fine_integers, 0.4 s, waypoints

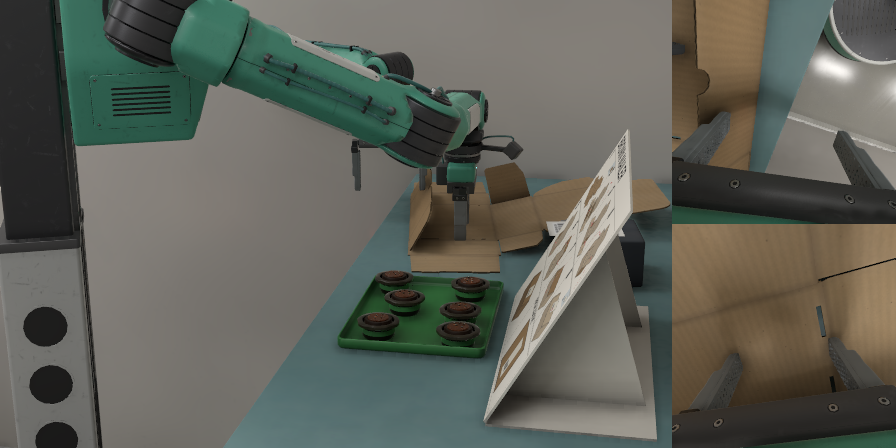R 593 108 895, 0 0 -100, -33 -94 0, 91. L 494 245 944, 1 0 -100, -97 25 -1, 109. Base. Camera 38 -1740 1475, 17 94 -29, 98 -18 -2
59350,10786,89474,30953,-5328,46,9092,49374,24451,94432,-19176,24836,-94,10937,0,0,0

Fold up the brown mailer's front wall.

59366,10548,87286,30992,-5480,54,9100,50779,25014,93431,-19084,24945,-244,8129,-1,8,2
